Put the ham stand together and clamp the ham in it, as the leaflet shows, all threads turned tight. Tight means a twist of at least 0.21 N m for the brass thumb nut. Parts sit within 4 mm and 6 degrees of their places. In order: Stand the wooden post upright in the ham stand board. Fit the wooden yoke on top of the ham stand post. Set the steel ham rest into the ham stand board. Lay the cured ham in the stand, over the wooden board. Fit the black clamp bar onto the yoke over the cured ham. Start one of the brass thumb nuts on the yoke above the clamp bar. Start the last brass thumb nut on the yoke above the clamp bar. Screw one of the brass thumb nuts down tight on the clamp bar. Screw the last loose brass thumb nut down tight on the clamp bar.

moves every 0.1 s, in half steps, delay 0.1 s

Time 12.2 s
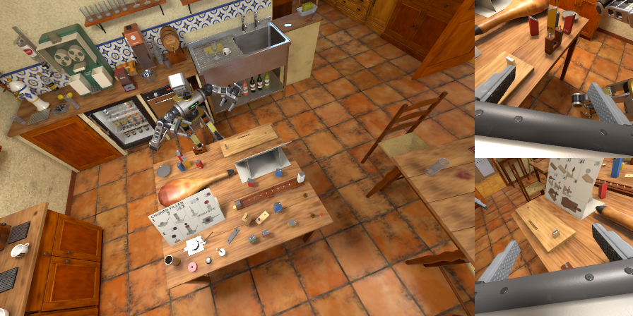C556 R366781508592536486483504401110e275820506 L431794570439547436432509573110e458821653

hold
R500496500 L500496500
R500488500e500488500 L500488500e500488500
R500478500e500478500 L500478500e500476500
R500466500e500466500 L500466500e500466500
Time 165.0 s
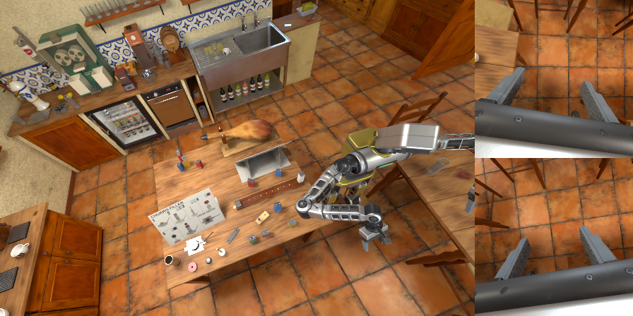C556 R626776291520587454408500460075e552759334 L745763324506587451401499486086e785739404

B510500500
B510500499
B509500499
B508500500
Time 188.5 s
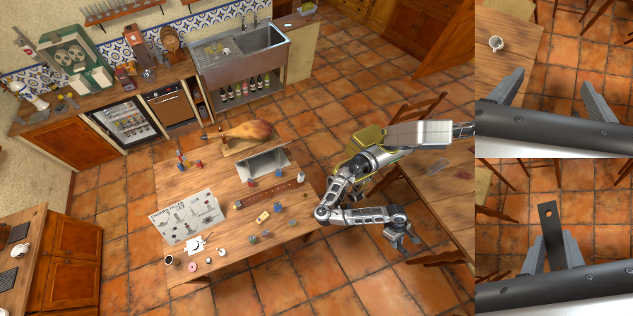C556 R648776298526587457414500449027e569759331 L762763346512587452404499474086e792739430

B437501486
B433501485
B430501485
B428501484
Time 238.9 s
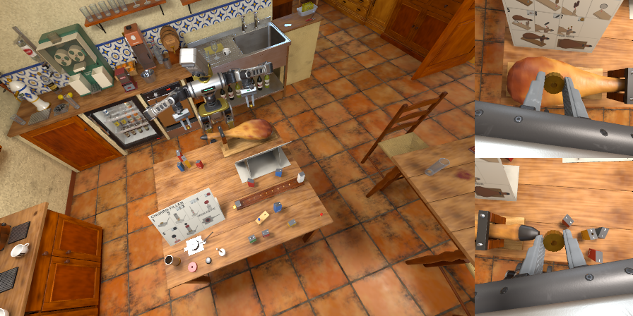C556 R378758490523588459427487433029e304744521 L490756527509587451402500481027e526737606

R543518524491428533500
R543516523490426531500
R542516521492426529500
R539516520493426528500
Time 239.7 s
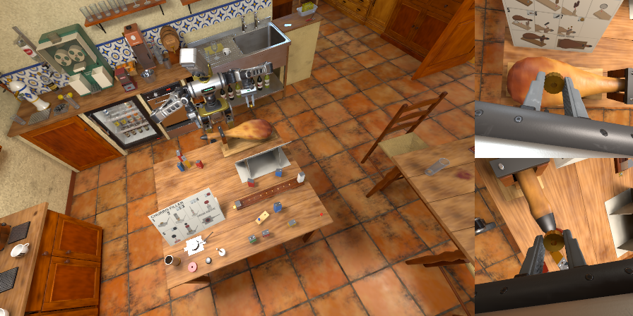C556 R395765499520594472535467412029e320742513 L490756527509587451402500481027e526737606

R532512518494422524500e529484491
R532510518493422522500e534494489
R532512516495422521500e536500489
R531512514495422521500e539498490
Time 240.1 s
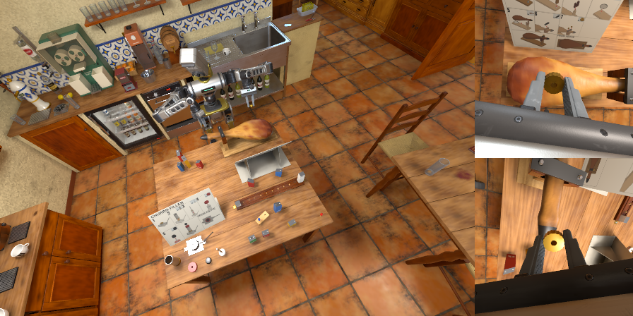C556 R402768503517596478581474448029e327740510 L490756527509587451402500481027e526737606

R530512517495422521500
R530512517496422518500e532488494
R530514517498422518500e531482497
R529514515498422518500e535490496
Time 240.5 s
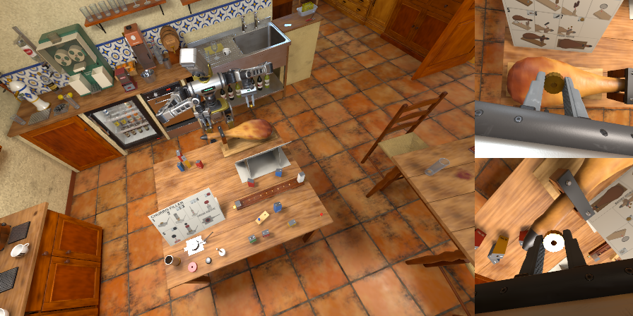C556 R408770505514598484599485495029e332739509 L490756527509587451402500481027e526737606

R529514515499422515500
R529516515501420515500
R528516517501420515500e539502496
R528518517500422513500e534486500
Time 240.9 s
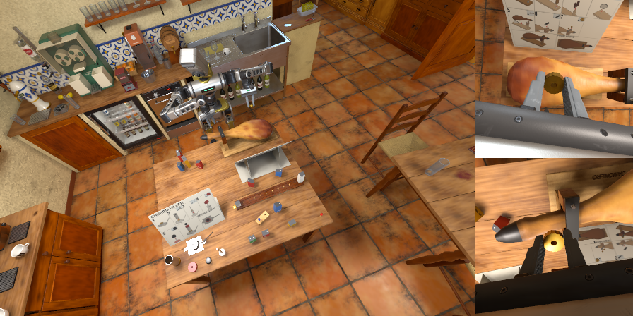C556 R415774509509599491582498557029e342739508 L490756527509587451402500481027e526737606

R530518517502422512500e539488501
R530518517504422511500e542502499
R528520517504424511500e544514498
R523518515503440507500e534510500
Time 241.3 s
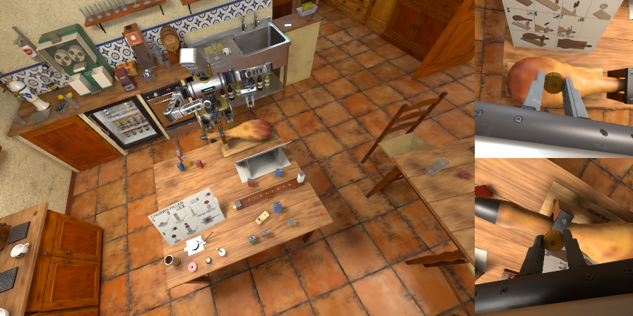C556 R421778513503600497538501593029e351739508 L490756527509587451402500481027e526737606

R515512512504458505500
R508506505503476501500
hold
hold
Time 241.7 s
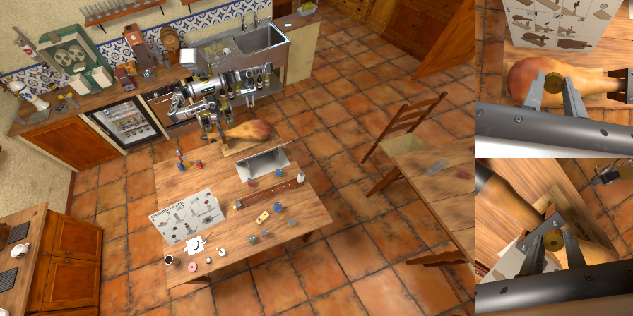C556 R424780515500600500512500599029e354740508 L490756527509587451402500481027e526737606

hold
R496514501
R493532505501500502500
R491538505
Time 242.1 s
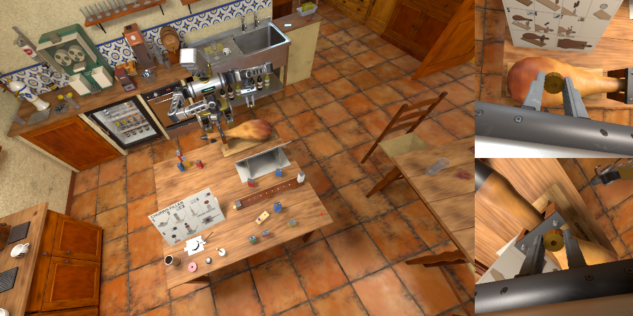C556 R424782515501600500511500599029e353742507 L490756527509587451402500481027e526737606

R493534505
R497526503
R498518501
R500514500
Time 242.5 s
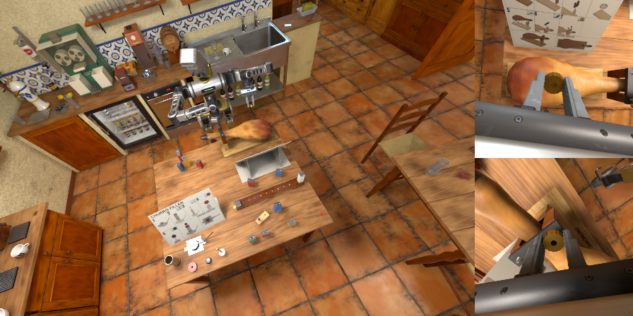C556 R423789516500600500511500599029e352745507 L490756527509587451402500481027e526737606

R500510500500508500500
R500506500500546500500
R500506500500588500500
R500506500500610500500
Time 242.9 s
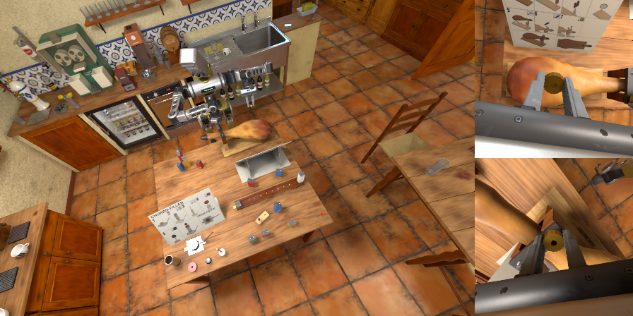C556 R423790516500600500524500597029e352745507 L490755527509587451402500481027e526737606

R500506500500616500500
R500506500500616500500
R500506500502616499500e498490501
R500506500502616499500
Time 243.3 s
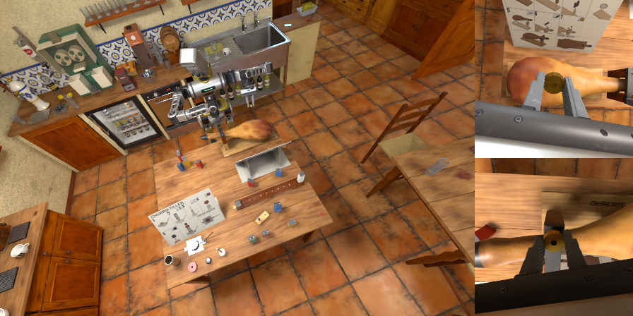C556 R423790516500600500592500539029e352743507 L490756527509587451402500481027e526737606

R500506500500616500500
R500506500500614500500
R500506500500614500500
R500506500500616500500
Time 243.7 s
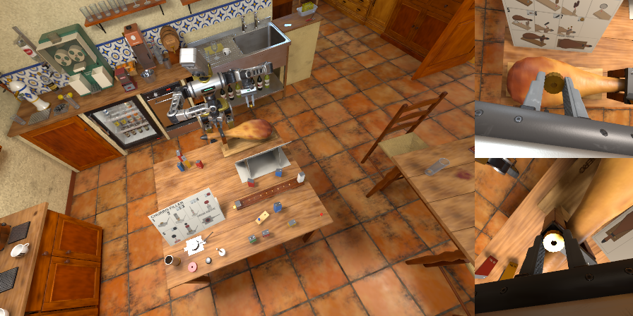C556 R423790516500600500595500468029e352742507 L490756527509587451402500481027e526737606

R500506500500616500500
R500506500502616499500e494486502
R499506498502616499500
R499506498500616500500
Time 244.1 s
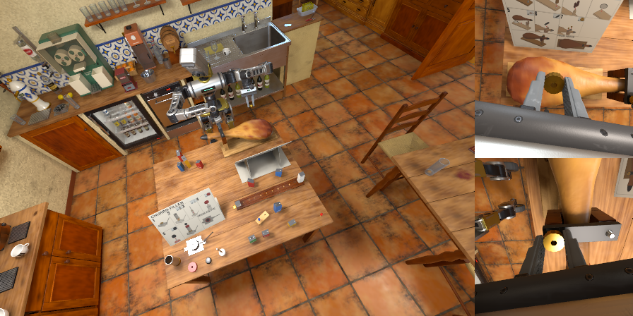C556 R423790516501600500529500404029e351739508 L490756527509587451402500481027e526737606

R500506500501616502500
R500506500501614502500
R500506500500614500500
R498506501500616500500
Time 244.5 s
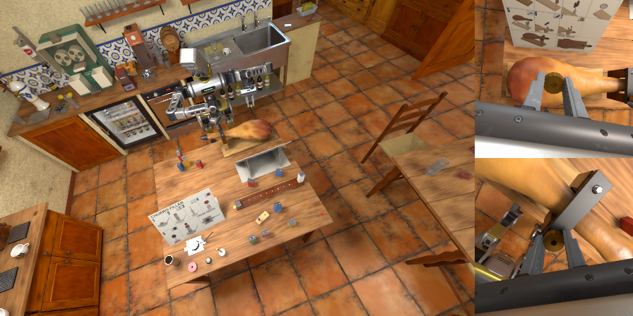C556 R423790516500600500449500414029e351737508 L490756527509587451402500481027e526737606

R497506499500616500500
R498506501501616502500
R500506500501616502500
R500506500500616500500e501484504
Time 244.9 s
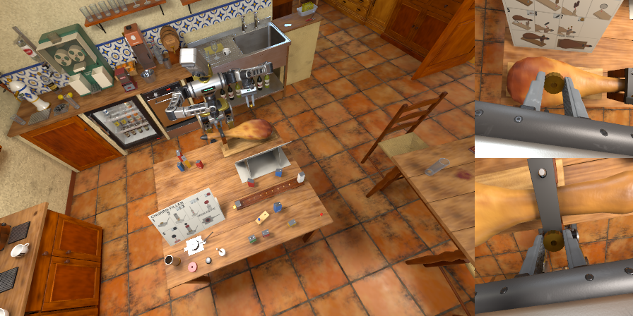C556 R423790516500600499405500470029e351735508 L490756527509587451402500481027e526737606

R498506501500614500500
R498506501500614500500
R500506500502608499500
R500506500502570499500
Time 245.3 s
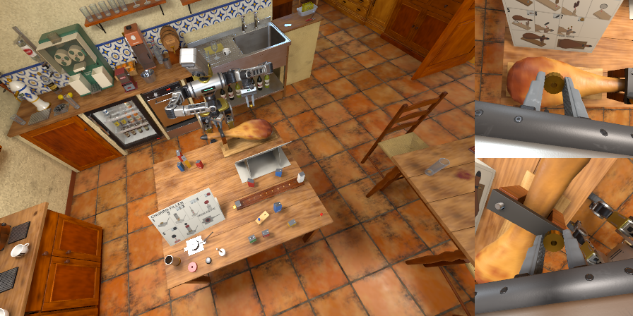C556 R423790516500600499414501551029e351731509 L490756527509587451402500481027e526737606

hold
R500506500501506502500
hold
hold
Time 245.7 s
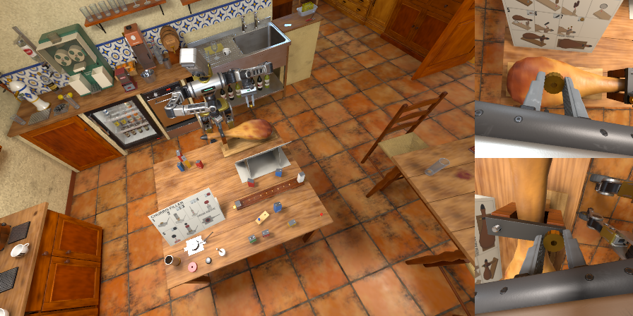C556 R423790516500600500433500575029e351730509 L490756527509587451402500481027e526737606

R498506501500500500510
hold
hold
hold
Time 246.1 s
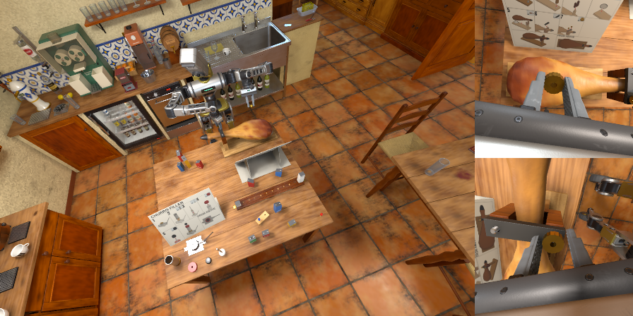C556 R423791516500600500433500575039e351731509 L490756527509587451402500481027e526737606

R500498500500492500500
R502498499500456500500
R502498499500418500500e499506498
R500500500500398500500
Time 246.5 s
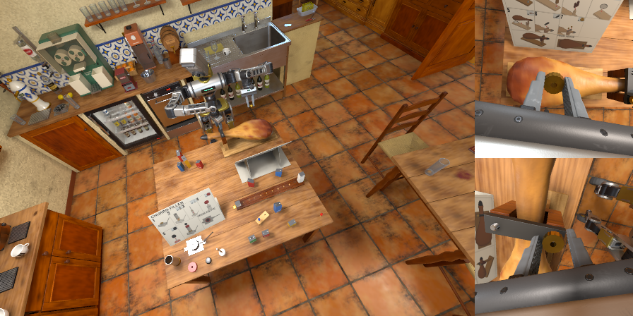C556 R423791516500600500419500559039e351732509 L490756527509587451402500481027e526737606

R500500500500394500500
R500498500500392500500
R500498500500392500500
R500498500500394500500
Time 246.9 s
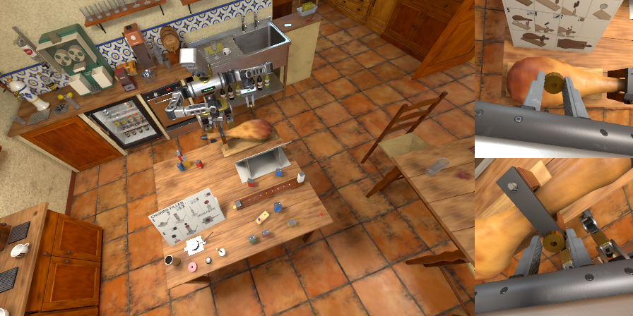C556 R423790516500600500401500485039e351735508 L490756527509587451402500481027e526737606

R500500500500394500500
R500500500500392500500
R498500501500392500500
R500500500499394498500e497506499
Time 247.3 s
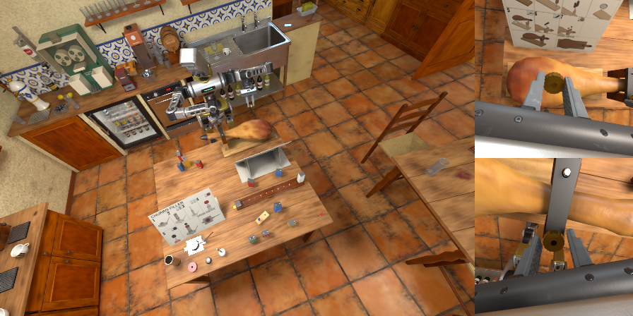C556 R423790516500600500441500419039e351738508 L490756527509587451402500481027e526737606

R500500500500394500500
R500500500500394500500
R500500500500392500500
R500500500500392500500
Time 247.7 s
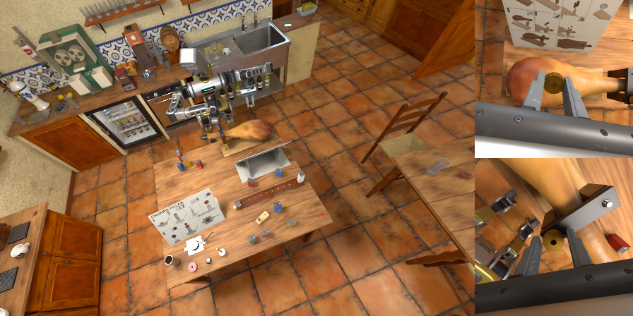C556 R423790516500600500515500401039e351740507 L490756527509587451402500481027e526737606

R500500500500394500500
R501500502500394500500
R500500500500392500500
R500502500500392500500
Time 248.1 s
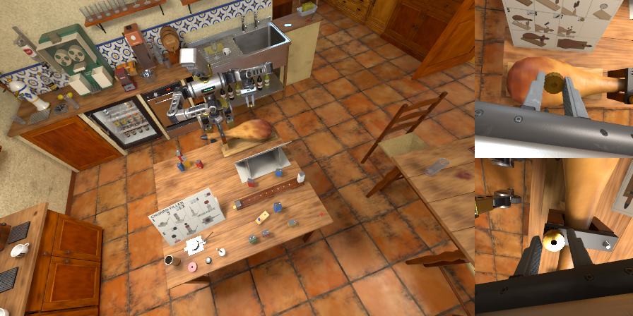C556 R423790516500600500580500441039e351742507 L490756527509587451402500481027e526737606

R500500500500394500500
R500500500500394500500e500500500
R500500500500394500500
R500500500500394500500
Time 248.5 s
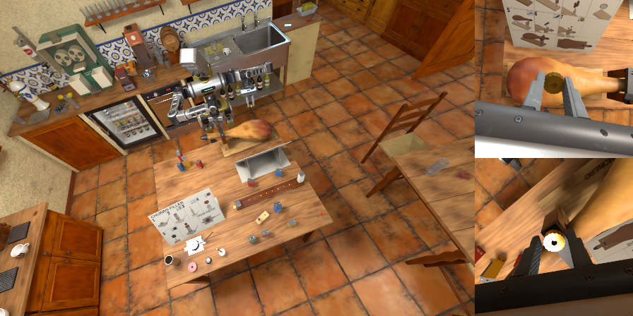C556 R423790516500600500599500515039e352743507 L490756527509587451402500481027e526737606

R500500500500392500500
R500500500500392500500
R500500500500400500500
R500500500500436500500
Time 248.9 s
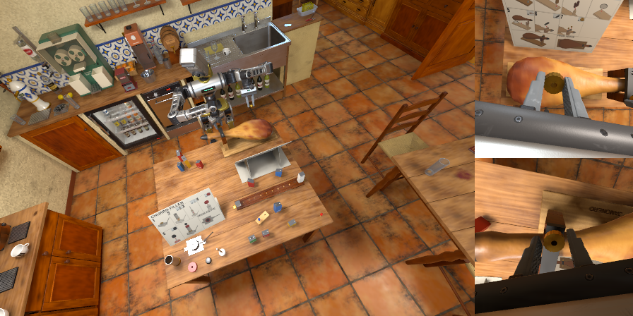C556 R423790516500600500560500580039e352745507 L490756527509587451402500481027e526737606

hold
hold
hold
R500500500500500500462
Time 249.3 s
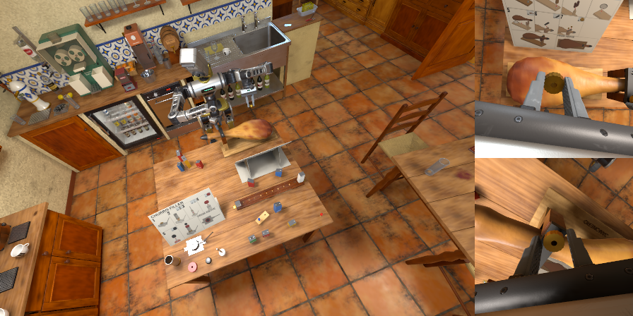C556 R423790516500600500543500590039e352745507 L490756527509587451402500481027e526737606

hold
hold
hold
R500500500500526500500
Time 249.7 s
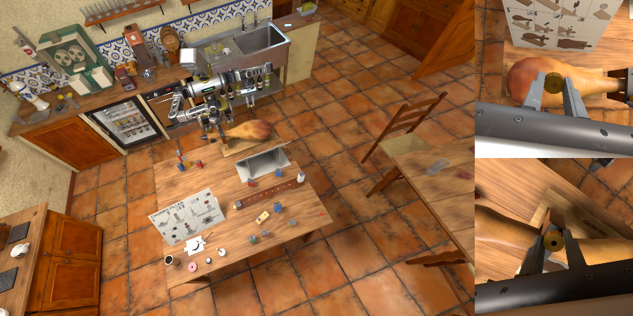C556 R423790516500600500543500590029e352745507 L490756527509587451402500481027e526737606

R500500500500570500500
R500500500500602500500
R500500500500612500500
R500500500500614500500
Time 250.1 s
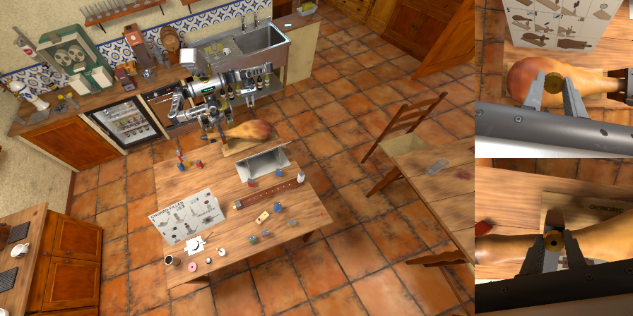C556 R423790516500600500589500546029e352744507 L490756527509587451402500481027e526737606

R500500500500614500500e496484501
R500500500500614500500
R498500501500614500500
R498500501500614500500
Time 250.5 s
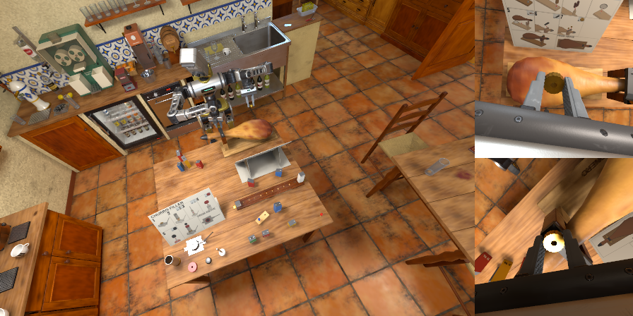C556 R423790516500600500597500475029e352742507 L490756527509587451402500481027e526737606

R500500500500614500500
R500500500500614500500
R500500500500614500500
R500500500500614500500
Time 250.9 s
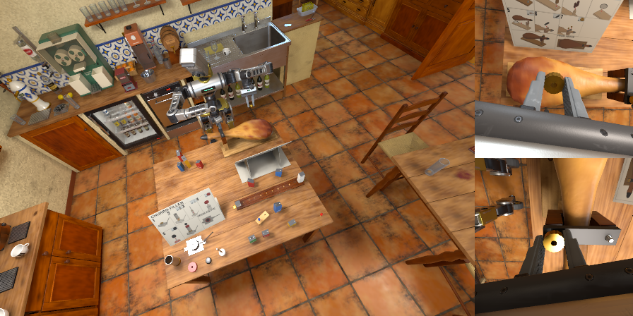C556 R423790516500600500537500407029e351740507 L490756527509587451402500481027e526737606

R498500501500614500500
R498500501500614500500e499484503
R498500501500614500500
R500500500500614500500
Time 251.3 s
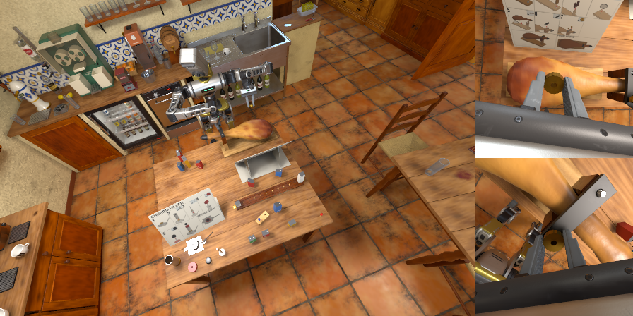C556 R423791516500600500456500410027e351738508 L490756527509587451402500481027e526737606

R500500500500616500500
R500500500500616500500
R500500500500614500500e500482504
R500500500500614500500
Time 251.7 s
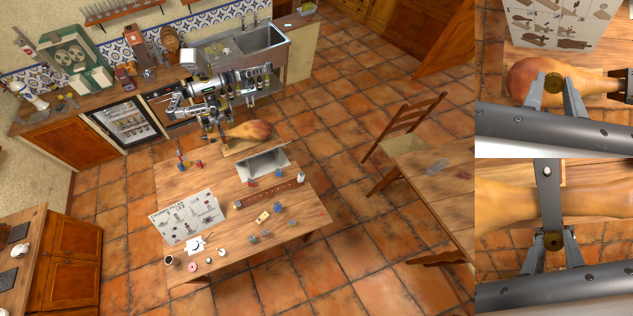C556 R423791516500600500404500473027e351735508 L490756527509587451402500481027e526737606

R500500500500614500500
R500500500500614500500
R500500500500614500500
R500500500500614500500
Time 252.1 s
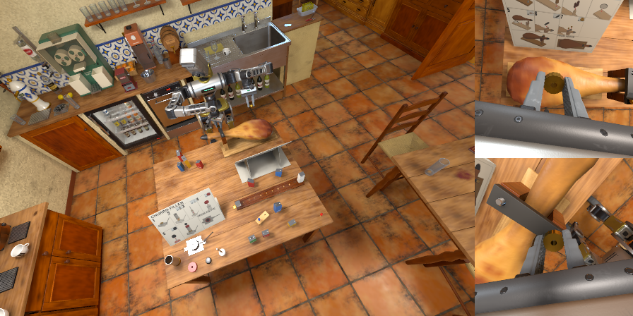C556 R423791516500600500415500553027e351732509 L490756527509587451402500481027e526737606

R500500500500614500500
R500500500500590500500
R500500500500544500500
R498500501500512500500
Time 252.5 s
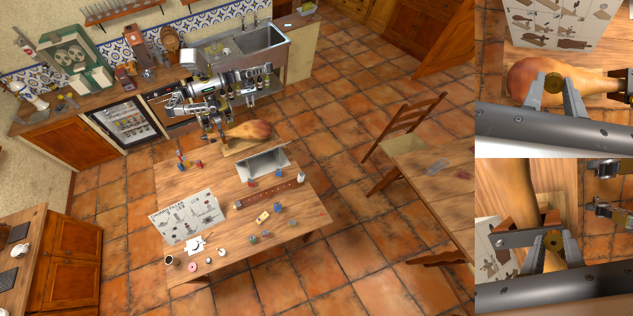C556 R423791516500600500461500592027e351729510 L490756527509587451402500481027e526737606

hold
hold
R500500500500500500511
hold
hold
